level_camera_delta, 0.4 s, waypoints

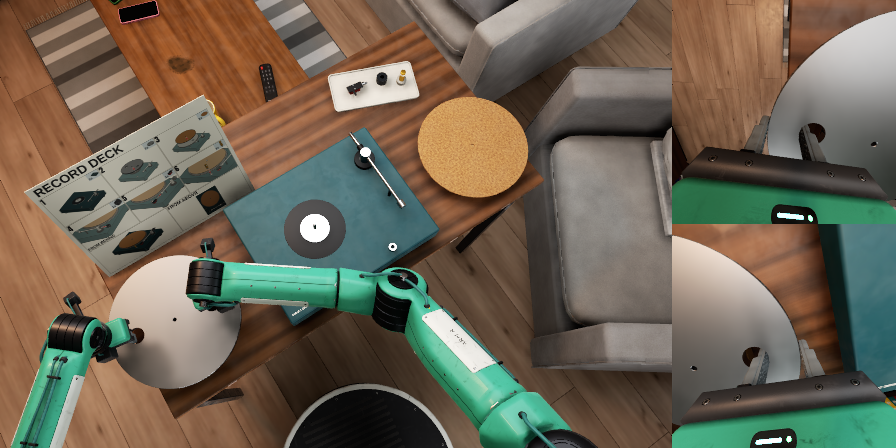R -244 1170 182, 0 100 0, 92 0 40, 43. L -479 1170 79, 0 100 -1, 92 0 40, 43. Base. Camera 1247, 0 96 29, 100 0 0

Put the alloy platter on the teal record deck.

R505425507500498500490 L506425506500500500490
